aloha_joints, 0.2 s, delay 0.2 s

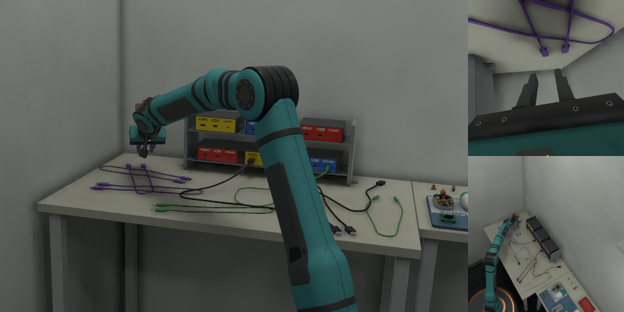R joints -48 24 86 -39 28 50, 755 682 77, 69 33 -65, -44 90 0, 31. Camera -1082 0 565, 95 20 -25, 21 -98 4
[-0.844, 0.411, 1.501, -0.674, 0.491, 0.872, 0.28]

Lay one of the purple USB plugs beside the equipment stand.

[-0.892, 0.436, 1.458, -0.863, 0.806, 1.307, 0.28]
